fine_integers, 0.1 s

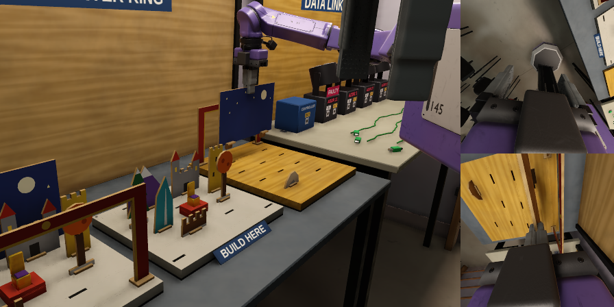R 347 -677 1068, 0 0 -100, 71 -70 0, 4. L 368 209 1241, 0 0 -100, 0 -100 0, 94. Base. Camera 522 531 1283, -10 -94 -33, -100 9 4
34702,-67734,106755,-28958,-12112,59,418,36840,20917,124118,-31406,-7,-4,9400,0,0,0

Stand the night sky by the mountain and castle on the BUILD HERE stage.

38273,-63887,109194,-28961,-12109,55,0,36868,20974,124096,-31415,-7,-1,9400,-7,0,2
